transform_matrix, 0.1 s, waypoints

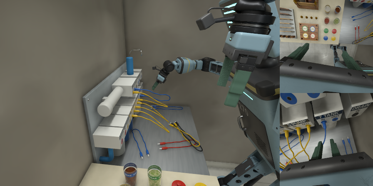R 575 -490 255, 54 0 -84, 0 -100 1, 25. L 355 331 561, 13 -2 -99, -17 -99 0, 110. Base. Camera 496 687 693, 15 -91 -38, -99 -15 -3
right matrix: 0.843 0.001 0.538 0.575 0.004 -1.000 -0.004 -0.490 0.538 0.006 -0.843 0.255; gripper: 0.025
left matrix: 0.977 -0.170 0.132 0.355 -0.169 -0.985 -0.023 0.331 0.134 0.000 -0.991 0.561; gripper: 0.110
base: 0.000 0.000 0.000

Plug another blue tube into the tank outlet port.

right matrix: 0.852 0.083 0.517 0.488 0.072 -0.997 0.042 -0.489 0.519 0.002 -0.855 0.286
left matrix: 0.977 -0.170 0.130 0.355 -0.168 -0.985 -0.024 0.331 0.132 0.001 -0.991 0.561
